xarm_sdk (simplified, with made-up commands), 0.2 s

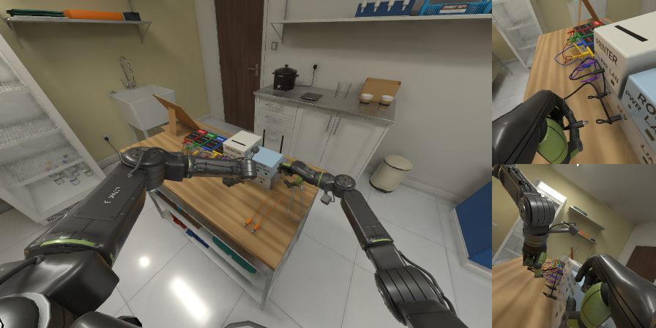R 618 17 156, 15 71 -69, 33 62 71, 17, tips 17 24 106, 17 70 108, 6 43 75, -10 41 66, -21 40 59. L 617 204 82, 37 -14 -92, -22 -97 6, 0, tips 17 -36 106, 19 -54 108, 7 -45 63, -10 -42 56, -22 -42 51. Base. Head 16 39. Camera 108 24 627, 75 21 -63, 27 -96 0
right.set_servo_cartesian([618.1, 17.2, 155.6, 133.9, -7.9, 160.5])
right.set_gripper_position(154)
right.move_thumb(17.2, 24.3, 106.4)
right.move_index(16.9, 70.0, 107.6)
right.move_middle(6.3, 43.3, 74.6)
right.move_ring(-9.7, 40.6, 65.9)
right.move_little(-21.4, 39.6, 59.1)
left.set_servo_cartesian([616.5, 203.6, 82.4, 176.0, -22.9, -11.3])
left.set_gripper_position(0)
left.move_thumb(17.2, -35.6, 105.7)
left.move_index(18.8, -54.3, 108.0)
left.move_middle(6.8, -44.9, 62.6)
left.move_ring(-10.0, -42.4, 56.1)
left.move_little(-21.7, -41.6, 51.2)
base.move(0.0, 0.0, 0.0)
head.move(15.6, 39.0)

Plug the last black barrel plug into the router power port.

right.set_servo_cartesian([618.1, 17.1, 155.7, 133.9, -7.9, 160.5])
right.set_gripper_position(153)
right.move_thumb(17.1, 24.4, 106.4)
right.move_index(16.6, 70.6, 107.6)
right.move_middle(6.3, 43.3, 74.8)
right.move_little(-21.2, 39.5, 58.4)
left.set_servo_cartesian([624.2, 198.5, 91.0, 176.0, -22.9, -11.3])
left.move_thumb(20.9, -56.5, 92.8)
left.move_index(23.4, -34.5, 93.8)
left.move_middle(6.8, -44.9, 62.5)
left.move_ring(-10.1, -42.6, 55.8)
left.move_little(-21.1, -40.8, 51.9)
base.move(0.1, 0.0, 0.0)
